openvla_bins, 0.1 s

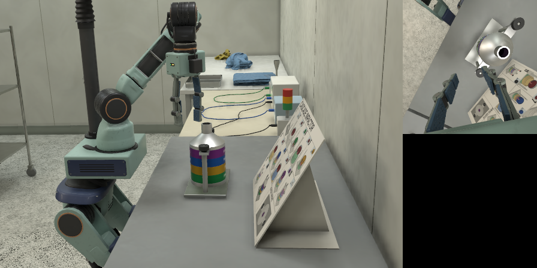R -38 -50 1394, 3 96 27, 73 -21 65, 60. Base. Camera 1442, -4 -96 -28

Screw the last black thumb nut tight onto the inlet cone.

123 123 127 128 122 126 111 128 128 128
